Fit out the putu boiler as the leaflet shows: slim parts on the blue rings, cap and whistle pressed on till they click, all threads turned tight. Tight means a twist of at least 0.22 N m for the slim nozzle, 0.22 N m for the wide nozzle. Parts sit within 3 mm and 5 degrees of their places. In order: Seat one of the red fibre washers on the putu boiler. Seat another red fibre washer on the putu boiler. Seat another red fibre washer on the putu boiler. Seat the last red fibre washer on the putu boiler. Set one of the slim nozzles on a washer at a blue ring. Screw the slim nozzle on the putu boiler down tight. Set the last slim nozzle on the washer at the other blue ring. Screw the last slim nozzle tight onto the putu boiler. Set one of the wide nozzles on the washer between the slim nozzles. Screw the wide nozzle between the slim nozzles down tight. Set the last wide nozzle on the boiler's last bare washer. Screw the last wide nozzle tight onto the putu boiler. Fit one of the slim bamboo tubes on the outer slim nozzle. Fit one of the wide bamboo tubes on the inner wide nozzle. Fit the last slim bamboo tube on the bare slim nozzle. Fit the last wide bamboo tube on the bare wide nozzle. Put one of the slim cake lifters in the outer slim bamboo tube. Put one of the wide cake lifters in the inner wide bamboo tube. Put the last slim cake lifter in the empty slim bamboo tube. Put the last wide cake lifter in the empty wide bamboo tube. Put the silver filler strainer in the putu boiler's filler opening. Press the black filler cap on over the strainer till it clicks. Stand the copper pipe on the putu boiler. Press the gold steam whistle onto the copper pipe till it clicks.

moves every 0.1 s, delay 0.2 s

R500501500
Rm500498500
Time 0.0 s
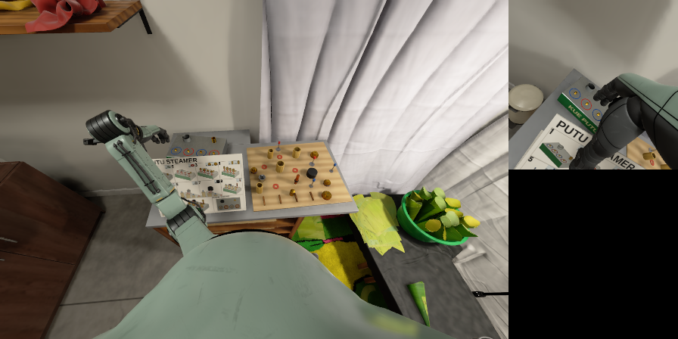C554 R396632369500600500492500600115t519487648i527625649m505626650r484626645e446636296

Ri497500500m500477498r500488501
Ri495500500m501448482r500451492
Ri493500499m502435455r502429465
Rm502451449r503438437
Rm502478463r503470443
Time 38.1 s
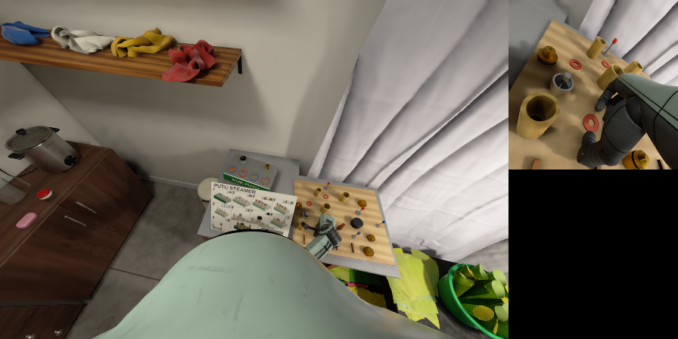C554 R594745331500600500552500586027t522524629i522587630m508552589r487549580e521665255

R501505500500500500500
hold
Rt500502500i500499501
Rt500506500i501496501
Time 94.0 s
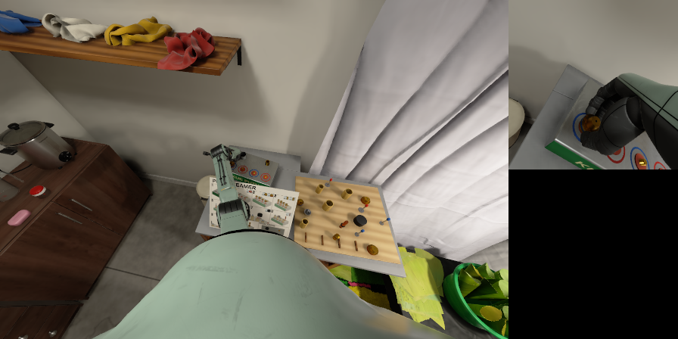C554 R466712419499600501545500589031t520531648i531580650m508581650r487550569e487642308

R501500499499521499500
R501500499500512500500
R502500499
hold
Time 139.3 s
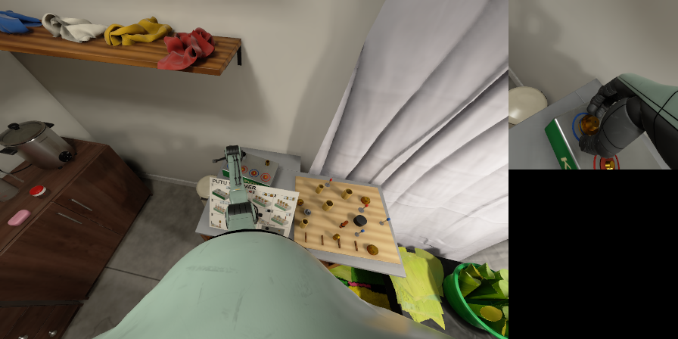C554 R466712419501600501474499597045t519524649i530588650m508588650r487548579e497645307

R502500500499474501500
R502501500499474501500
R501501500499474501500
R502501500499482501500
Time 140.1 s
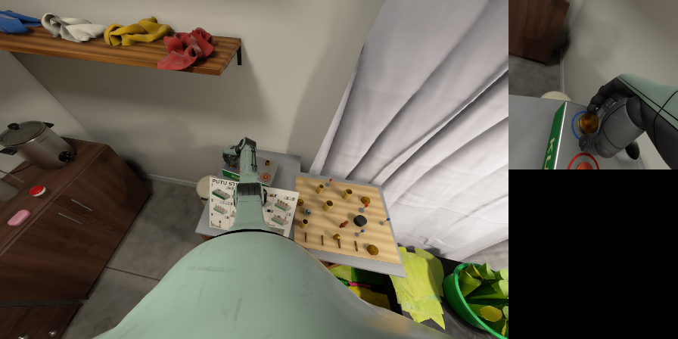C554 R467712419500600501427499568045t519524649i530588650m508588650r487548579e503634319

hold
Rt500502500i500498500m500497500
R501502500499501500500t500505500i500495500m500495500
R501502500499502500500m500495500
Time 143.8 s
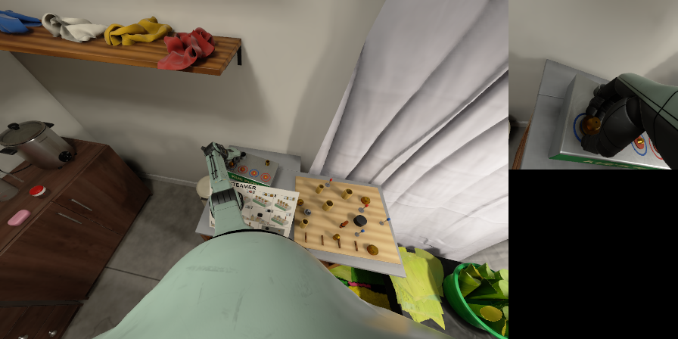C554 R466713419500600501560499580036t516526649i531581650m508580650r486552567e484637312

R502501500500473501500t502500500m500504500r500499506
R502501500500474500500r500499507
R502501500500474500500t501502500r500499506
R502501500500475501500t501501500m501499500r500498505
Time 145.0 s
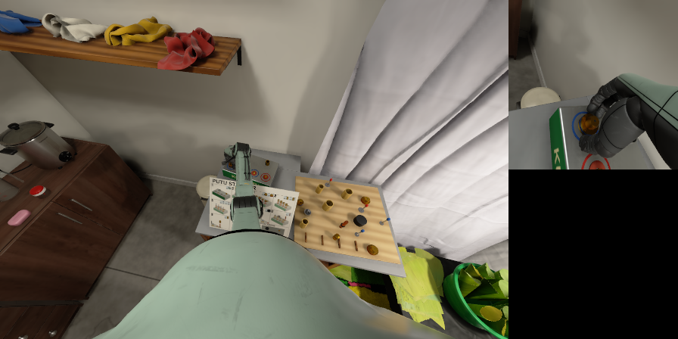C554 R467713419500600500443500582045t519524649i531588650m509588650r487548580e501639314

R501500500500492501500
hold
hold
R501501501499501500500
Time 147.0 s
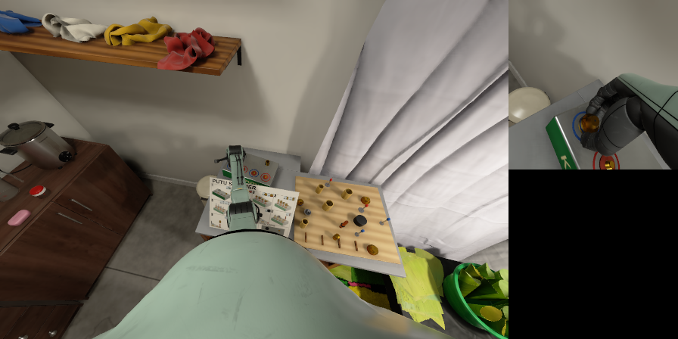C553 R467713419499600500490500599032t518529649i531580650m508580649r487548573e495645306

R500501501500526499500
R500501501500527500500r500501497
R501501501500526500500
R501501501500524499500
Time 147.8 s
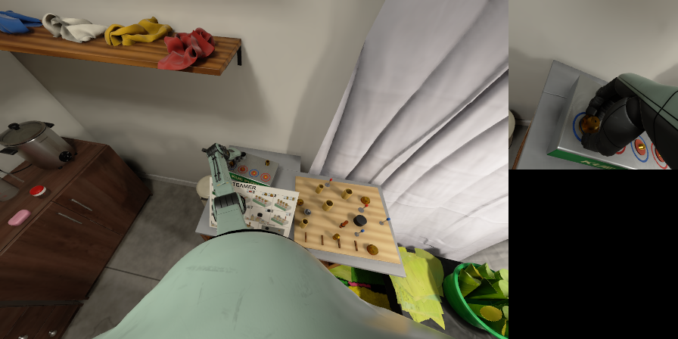C553 R467713419499600501562500579032t517528649i531579649m508579649r486551568e483635314

hold
R502500500500500500500
Rt506518497i499495499
Rt505516497i499496499m500494498
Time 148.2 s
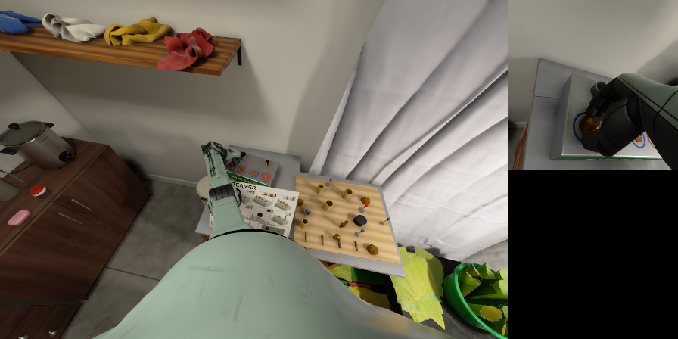C553 R466713419500600500569500572032t516528648i530579649m508579649r486552568e482633316

Rt502507499i500498500m500497499
R501501501500499500500t499500500i500499500m500501500
R501501501500498500500t499499500i500501500
R501501500500497500500m500501500
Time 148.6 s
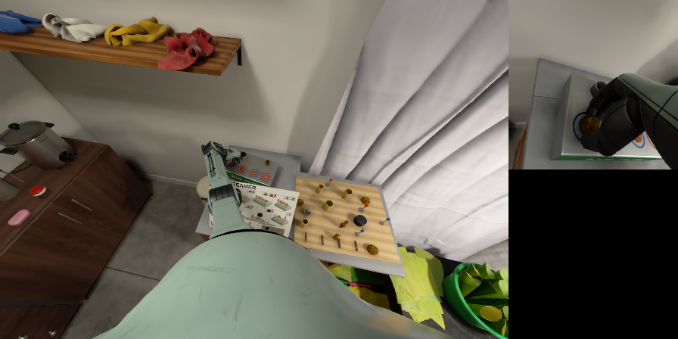C553 R467713419500600501569500572033t517528649i530580650m508579649r486552568e482633316

R502501499499494500500t500500499i500502500m500501500
R502500499499490500500t500499500i500503500m500502500
R502501499500483500500t501496500i500505500m500506500r500499502
R502501499500475500500t502496500i500505500m500506500r500498506
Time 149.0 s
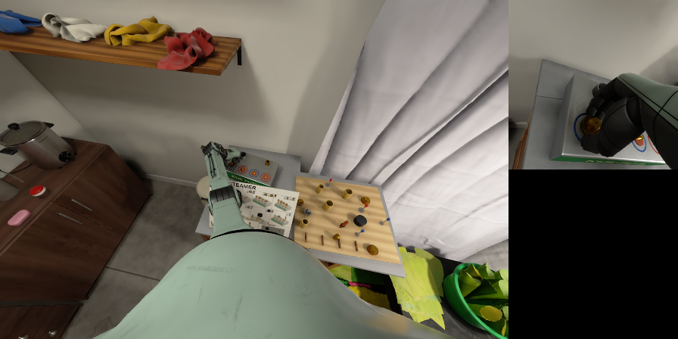C554 R466713419500600500563500577036t516526649i530581650m508581650r486552568e484636314

R503501499500472501500t503498500i500504500m500505500
R502501499500472501500t502501500i500503500r500499507
R502501499500473501500r500499506
R502501500500474501500r500498505
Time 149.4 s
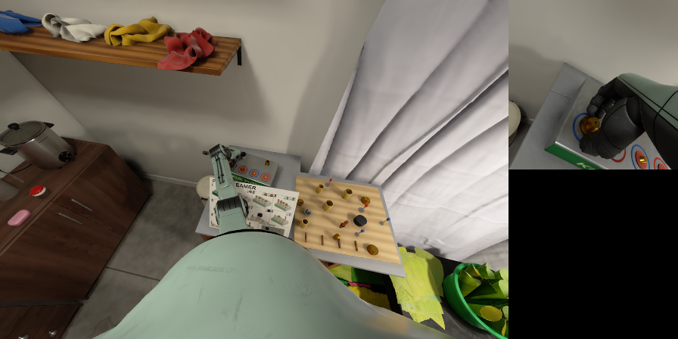C553 R466713419500600500531500595046t519522649i530586650m508587650r487550573e490644307

R502501500500474501500r500499503
R501501499500474501500t500501500
R502501500500475501500r500500501
R502501500500475501500
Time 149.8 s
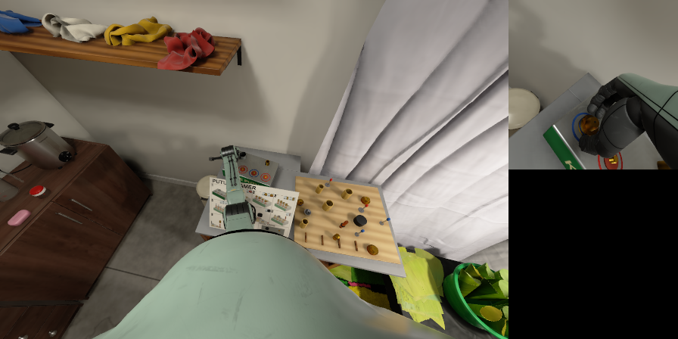C554 R467713419500600500496500600045t519524649i530588650m508588650r487548579e495645306

R502502500499475501500
R502501500499475501500
R502501501500475501500
R501501500500476500500
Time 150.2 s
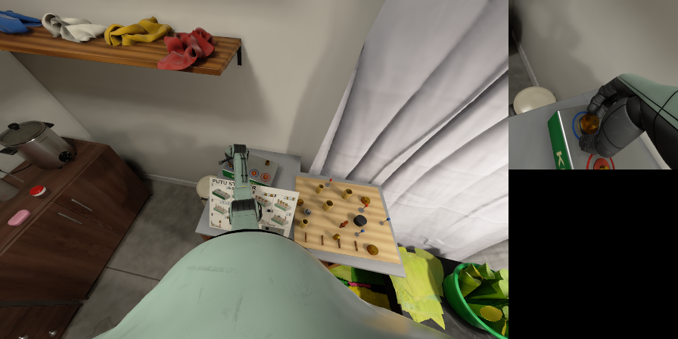C554 R467713419500600500454500589044t519524649i530588650m508588650r487548580e500641311

R501501500499477500500
R501501500499481501500
hold
hold
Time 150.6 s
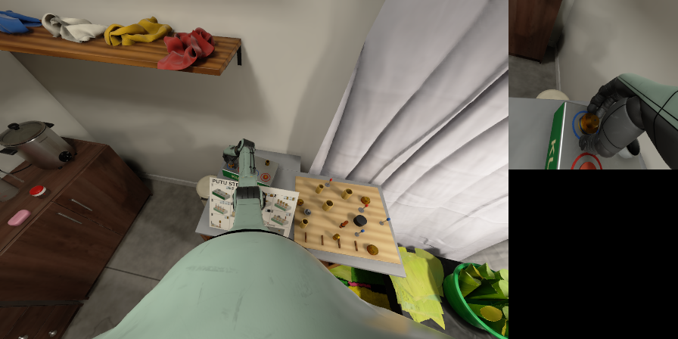C554 R467713419500600500426500567044t519524649i530588650m508588650r487548580e503632321

hold
hold
hold
Rt500503500i500498500m500497500
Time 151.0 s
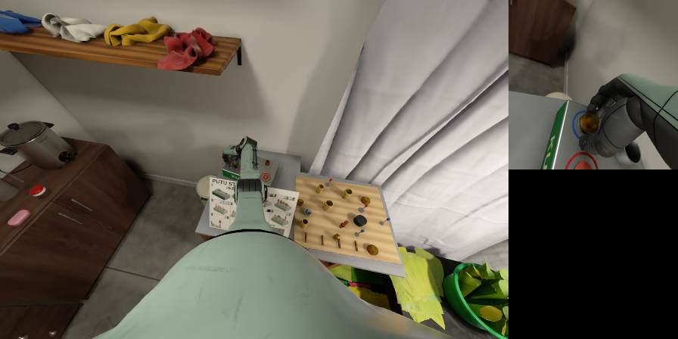C553 R467713419500600500423500564044t519524649i530588650m508588650r487548580e503631322

R501501501500501500500t500505500i500496500m500495500
Rt500505500
R501502500500501500500t500505500i500496500m500495500
R501502500500502500500t500499500i500496500m500495500
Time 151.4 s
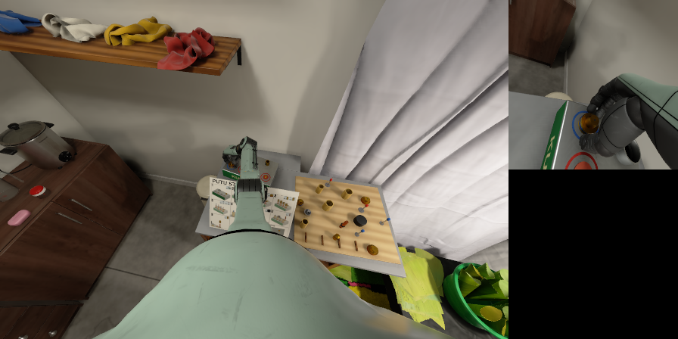C554 R467713419500600500423500564038t519528649i530585650m508584650r487548580e503631321

R501502501500503500500t500499500i500501500
R501502500500506500500t501506499i500499500m500498499
R502502500500509500500t502520495i499494498m500494497r500500497
R502501500500516500500t503531491i499487497m499489495r500500496
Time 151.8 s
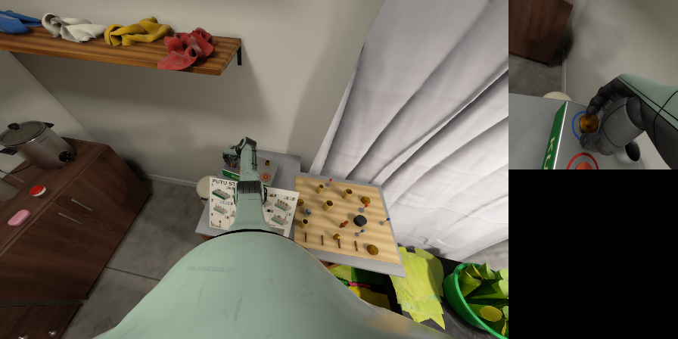C554 R467713419500600500426500567036t519527649i531583650m508581650r487548580e503634319

R501501500500523500500t503532490i499486497m499486495
R500501501500525500500i498486496r500500496
R500500501500525500500i498486496m500485494
R501501501500525500500m500486495r500500497
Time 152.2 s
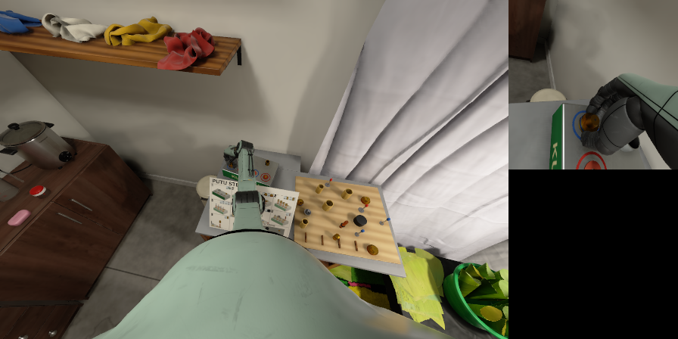C553 R467713419500600500448500585031t519532648i531582650m508581649r487548576e500642311

R501501502500525500500r500501497
R500500501501524499500
R500500502501524499500t505531490i498487497r500501497
R500501502500525500500
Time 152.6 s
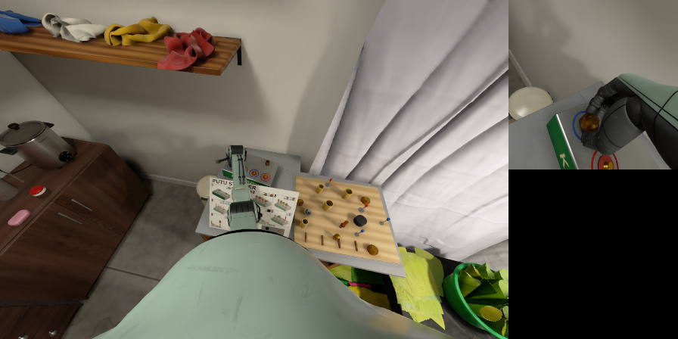C553 R467713419499600499479500598031t518531648i531581649m508580649r487549572e497645307

R501500502500526500500r500501497
R501500502500526499500
R500501502500527499500
R500500502500528499500r500501499
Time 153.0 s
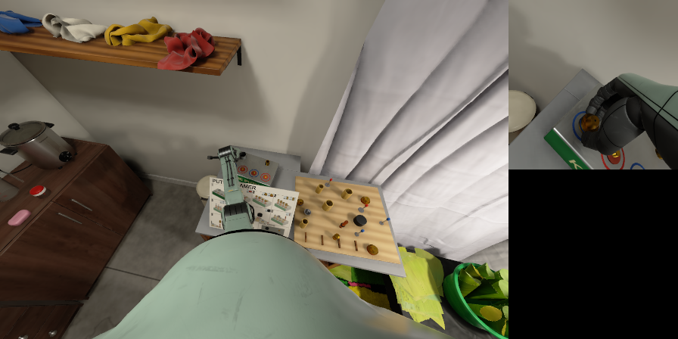C553 R467713419499600500518500598031t518531649i531581650m508580649r487550569e492645306

R501500502500529499500
R501500502500523499500
hold
R501500502500502500500
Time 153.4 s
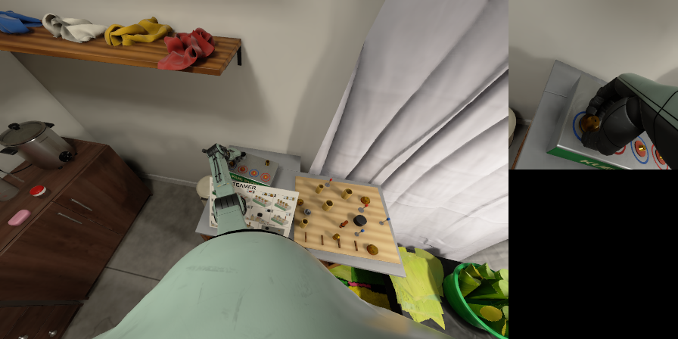C553 R467713419500600501561500579031t517531648i531580649m508580649r487551567e483636314

Rt508532490
hold
Rt504517496i499494498m500493497
R501500502500499500500t499500500i500499500m500499500
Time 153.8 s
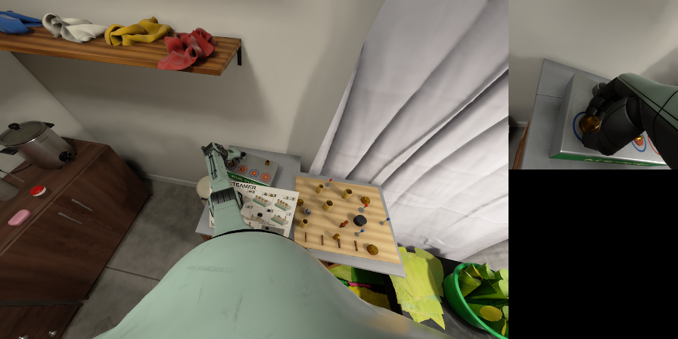C553 R466713419500600501565500576031t517531648i531580649m508580649r487551567e483636314

R501500502500498500500i500501500m500501500
R501500502499497500500t500500499
R502501500499495500500t501501500i500502500m500501500
R502501500500491500500t501501500i500502500m500502500
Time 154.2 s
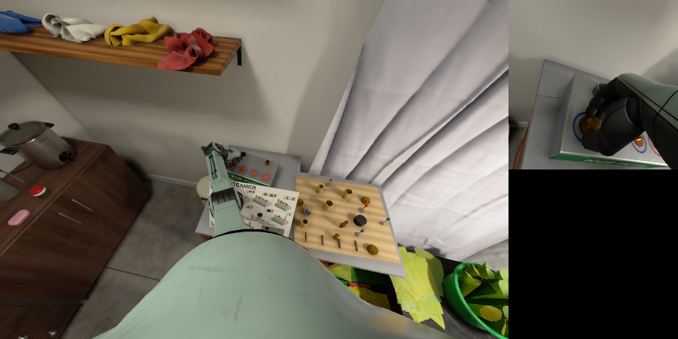C553 R466713419500600501563500577034t515527649i531581649m508581650r487551567e483636314

R502501499500484500500t501497500i500505500m500505500r500500501
R503501499500477500500t503496499i500506500m500506500r500498506
R503501499500473500500t503497499i500504500r500499506
R502501499500472500500r500499506
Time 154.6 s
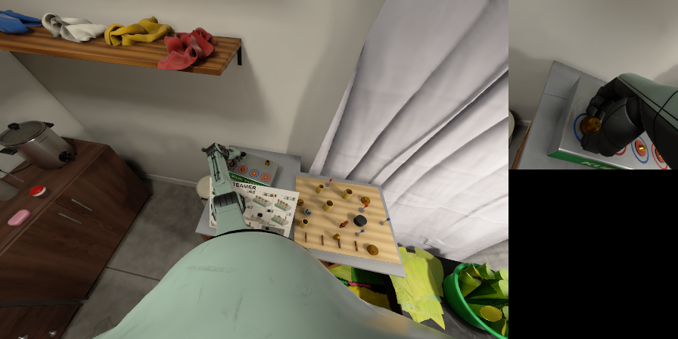C553 R466713419500600500547500588040t517525649i531584649m508584649r487551568e488641309

R502501499500473501500t501501500i500501500r500499506
R502502499499474501500r500499506
R502502500499474501500r500499504
R502502500500474501500
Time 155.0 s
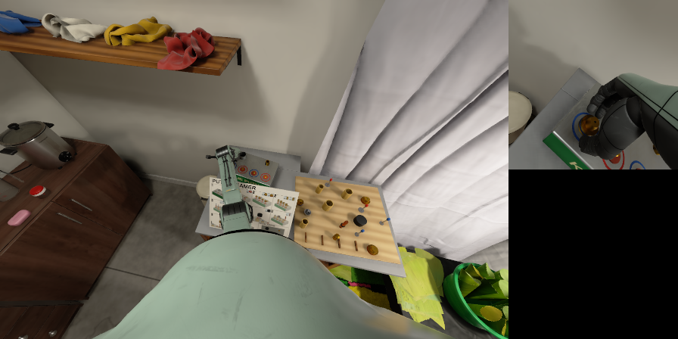C554 R466713419500600501513499599045t519523648i531587650m508588649r487550575e492645305

R502501500500474501500r500500501
R502501500500475501500r500500501
R502501500500475501500
R502501500499479500500
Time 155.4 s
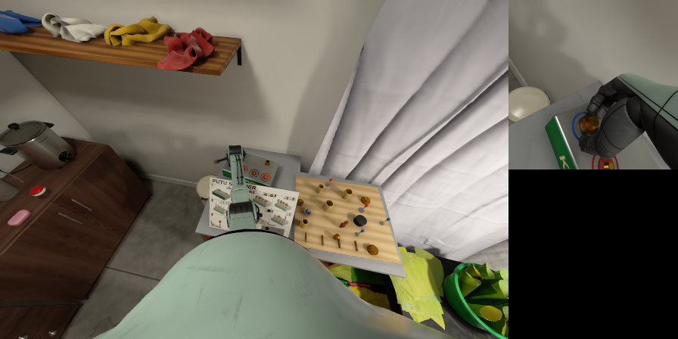C554 R467713419500600500469500595045t519524648i531588650m508588649r487549579e499644308

R502501500499489500500
hold
R501502500500499501500
hold
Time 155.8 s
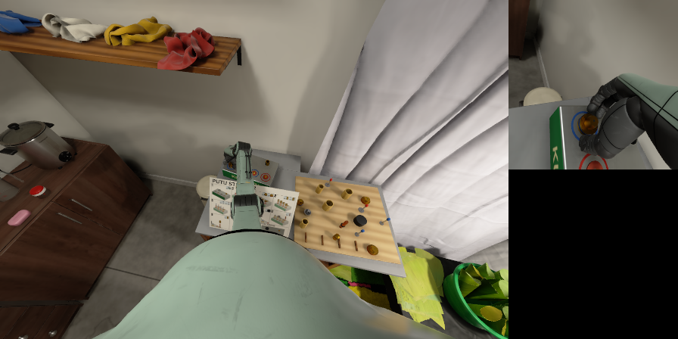C554 R467713419500600500447500585045t519524648i531588650m508588649r487549580e500641312

hold
R502501500499501500500t500502500i500498500m500498500
R501501500499502500500t500504500i500496500m500496500
R501501500m500496500
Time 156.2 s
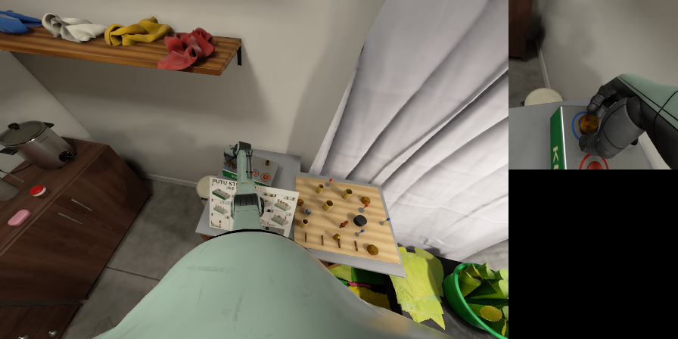C554 R467713419500600500446500584045t519524648i531588650m508588649r487549580e501641312

R501502500500501500500t500503500i500496500m500496500
R502502500500502500500t500503500i500496500m500496500
R501501500500503500500m500496500
R501501500500506500500t500503500i500496500m500496500
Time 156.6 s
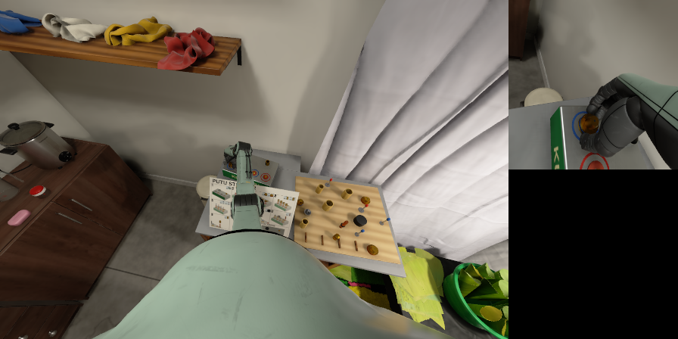C553 R467713419500600500448500586036t520528648i531583650m508583649r487549580e500641312

R501501500500509500500t500498500i500501500m500496500
R501501500500515500500m500496500
R501501500500522500500t501505499i499497499m500498499r500500499
R501502500500522500500t502519496i499491498m500494497r500500497
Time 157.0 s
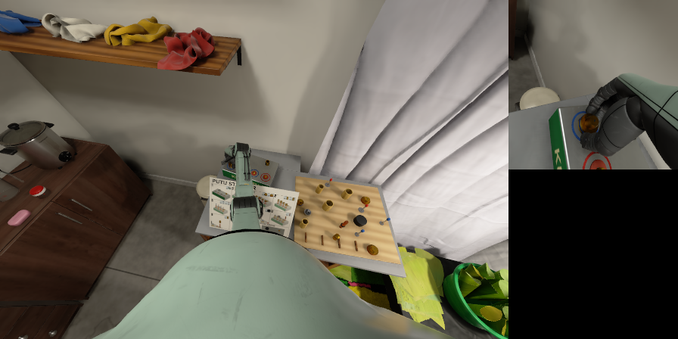C554 R467713419500600500456500590033t519528648i531582650m508579650r487549580e500642310

R500501500500517500500t503531492i498485497m500488495r500500496
R500501500501510500500t505532490i498486496m499486494
R500501501501504500500t505532490i498486496r500500497
Ri498486496m499486494r500500497
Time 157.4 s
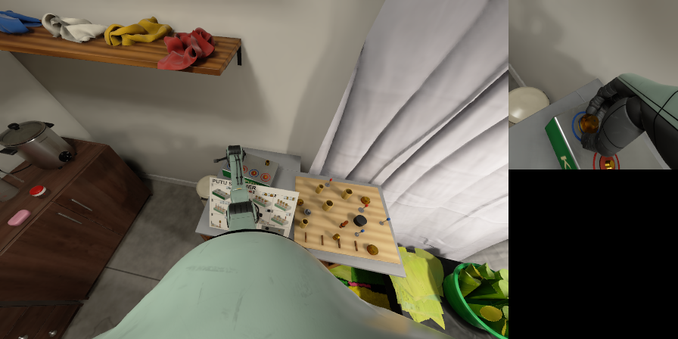C553 R467713419499600500485500599031t518529648i531580649m508579649r487549577e496645306

Rr500500497
Rr500500497
R501501501500504500500t506531491r500501497
R500501501500510500500
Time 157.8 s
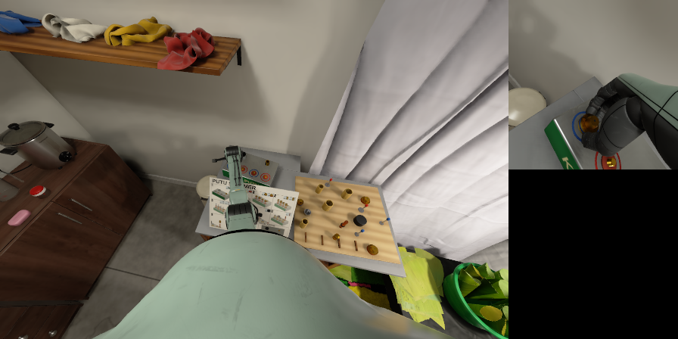C553 R467713419499600500488500599030t517530648i530580650m507578649r487549573e496646306

R500501501500516500500t507531490i498485496r500501497
R500501501500521500500
R500501501500517499500
R500501502500508499500r500501498
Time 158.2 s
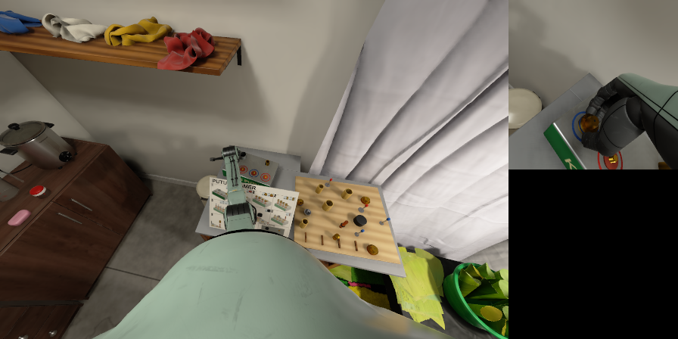C553 R467713419499600500507500600030t517530648i530580650m508578649r487550570e493645306

hold
hold
R501501501500507500500
R500501501500515500500
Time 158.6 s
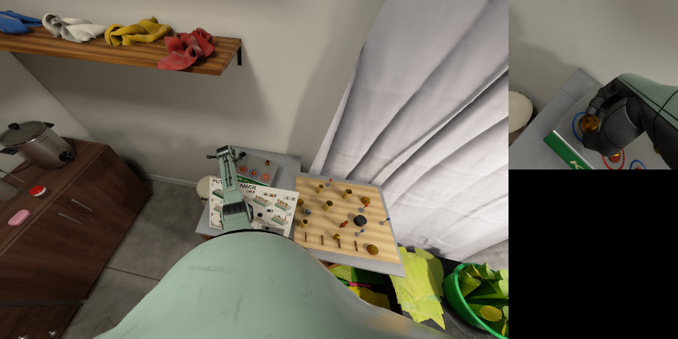C553 R467713419500600500518500598030t516530648i530579650m508578649r487551568e492645306

R500501502500520500500t510532490r500501500
R500501501500521500500
R501501501500514500500
hold
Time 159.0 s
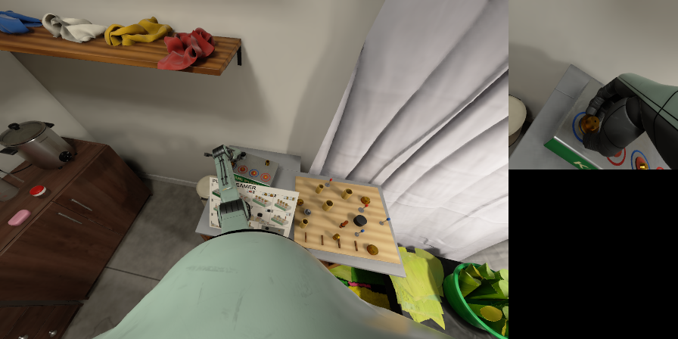C553 R467713419500600500536500593030t514529648i531579650m508579649r487551567e489643308

Rt515533490i498488496
hold
R501501501500502500500
R501501501500508500500t516533490i498487496m499484494
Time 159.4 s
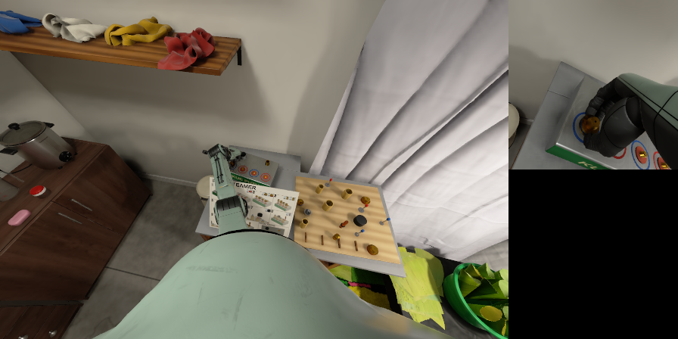C553 R466713419500600500546500589030t513530648i531578649m508579649r487552567e487641309

R501501501500514500500
R501501501500517500500t518533490
R502501500499517500500
R502500499499511500500
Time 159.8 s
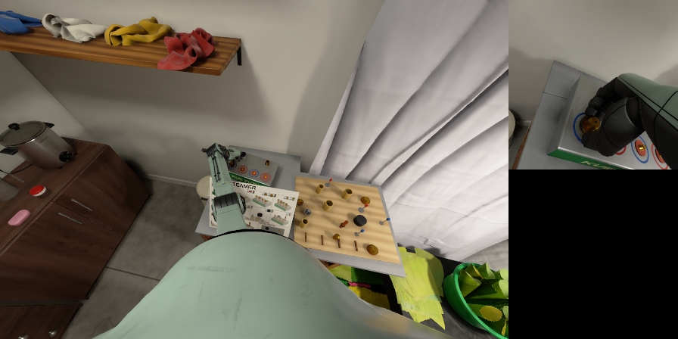C553 R466713419500600501560500580029t518530648i531577649m507580650r487552567e484637313

hold
R503500499500502500500
hold
Rt510525493i497492497m500488495
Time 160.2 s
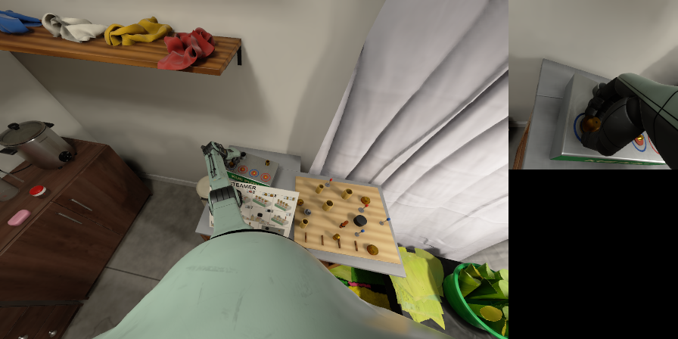C553 R466713419500600500566500575029t518530648i532577649m507579650r487552567e482634315

R503500500500501500500t503508498i499497499m500496498
Rt500499500i500501500m500501500
R503500499500500500500
Rt501500500i500501500m500501500
R502501499499500500500t501500500i500501500m500501500
Rt501499500i500503500m500503500
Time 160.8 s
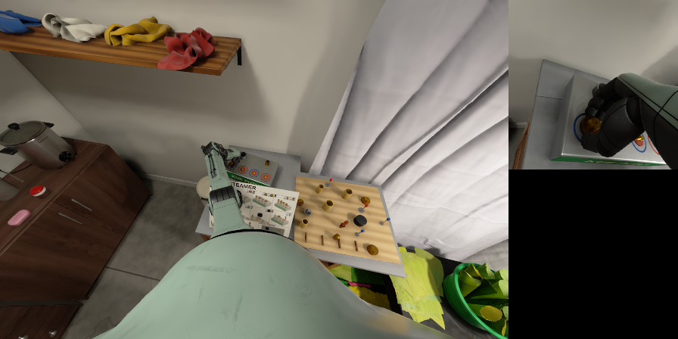C554 R466713419500600501566499576034t517527649i532578649m507581650r487552567e483635314

Rt501496500i499508500m500506500r500499503
Rt502494500i499510501m501508500r500499506
Rr500499506
Rt501498500r500499507
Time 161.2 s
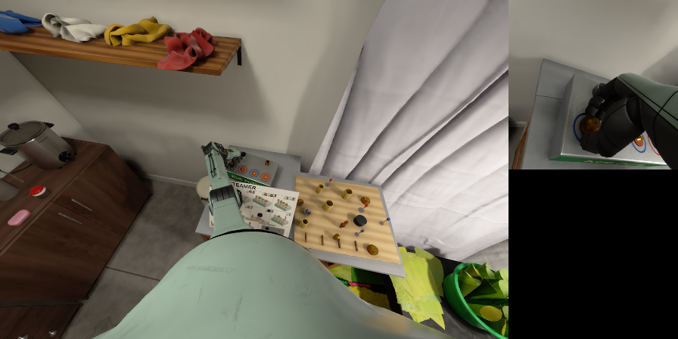C554 R467713419500600500566500575038t518525649i532581649m507584650r487552568e482634315

R501499498t500501500r500499506
R501498498r500498505
hold
Rr500499502
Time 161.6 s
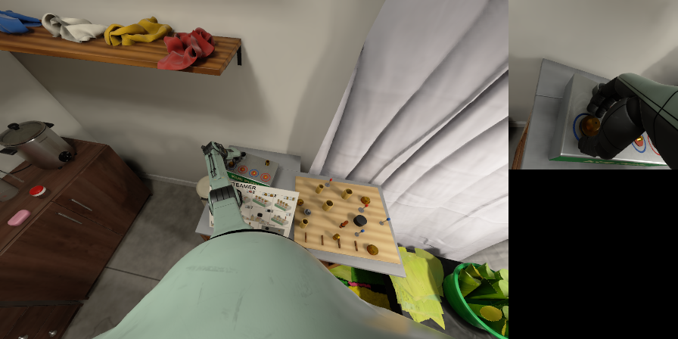C554 R466713419500600500566500575049t520522649i531589650m508590650r487550577e482634315

hold
hold
R501499498
R501492498e489485502
R502484499e489476503
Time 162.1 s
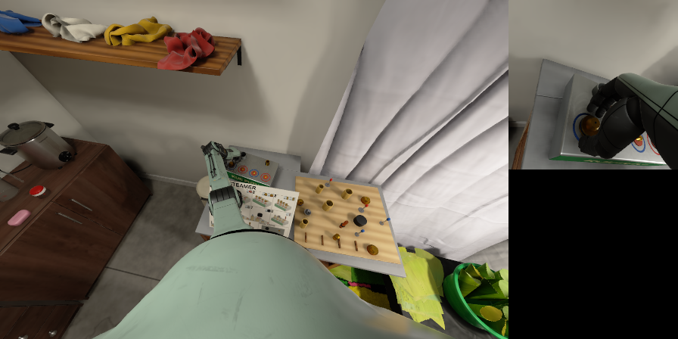C554 R466712419500600500566500575048t519522649i531589650m508590650r487548580e482635314

R502479500e489473503
R502482499e489475502
R502487499e489475503
Re489482503
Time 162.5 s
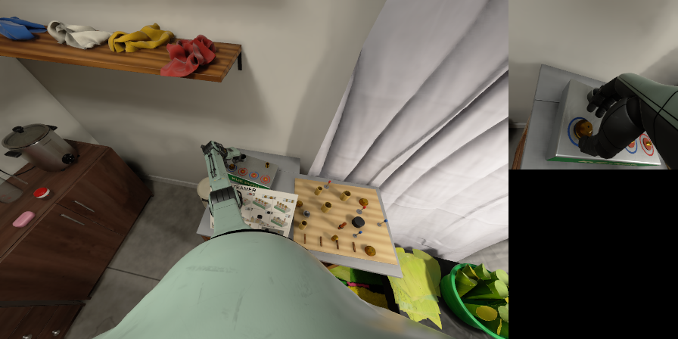C553 R466712419500600500566500575048t519522649i531589650m508590650r487548580e483635314

hold
hold
hold
R502499498
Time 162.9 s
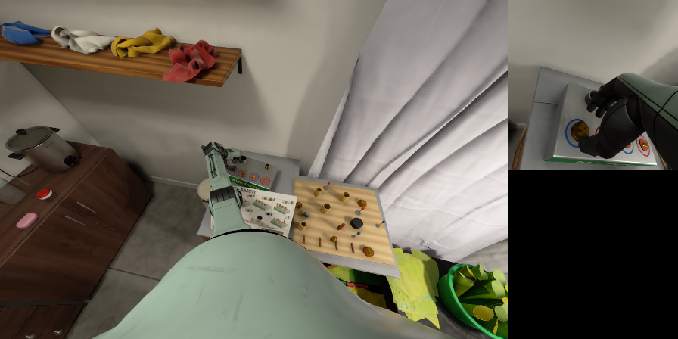C554 R467713419500600500566500575048t519522649i531589650m508590650r487548580e483635315

R508499496500498500500
R515500493500496500500
R523499489500494501500
R529498486500492501500
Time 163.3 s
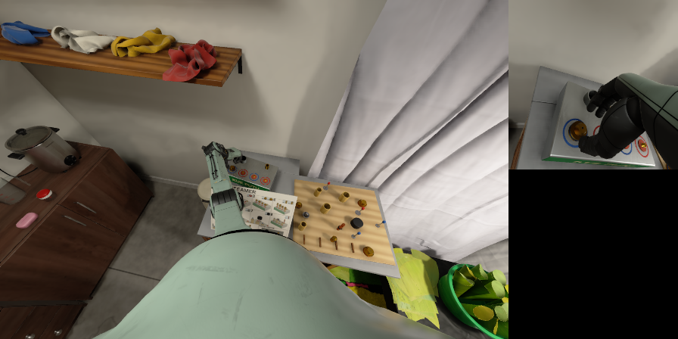C554 R470712418501600500563499577048t519522649i531589650m508590650r487548580e485639311

R536499483500491500500
R541498481500490500500
R545498479500488500500
R548498478500487500500
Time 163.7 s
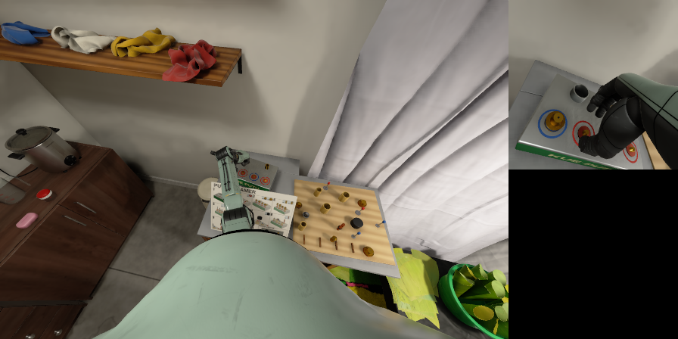C554 R484711410500600501552499585048t519522649i531589650m508590650r487548580e496651298

R550499476499487500500
R551498475499486500500
R550498475500486500500
R549498475500487500500
